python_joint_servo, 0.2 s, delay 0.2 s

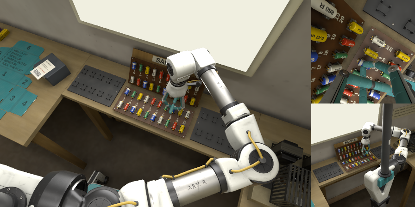R joints 97 64 -87 101 -90 92 47, 521 -295 40, 0 0 -100, -99 16 0, 32, tips 0 53 154, 4 3 202, -7 4 202. Torso joints 245. Base. Camera 96 -334 873, 45 13 -88, 24 -97 -2
arm.servo_j([1.689, 1.116, -1.521, 1.769, -1.575, 1.607, 0.817])
arm.gripper.move(0.032)
arm.move_thumb(0.000, 0.053, 0.154)
arm.move_index(0.004, 0.003, 0.202)
arm.move_middle(-0.007, 0.004, 0.202)
torso.move(0.245)
base.move(0.000, 0.000, 0.000)

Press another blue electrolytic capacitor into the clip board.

arm.servo_j([1.681, 1.051, -1.516, 1.778, -1.579, 1.605, 0.890])
arm.move_index(0.006, 0.003, 0.199)
arm.move_middle(-0.005, 0.003, 0.199)
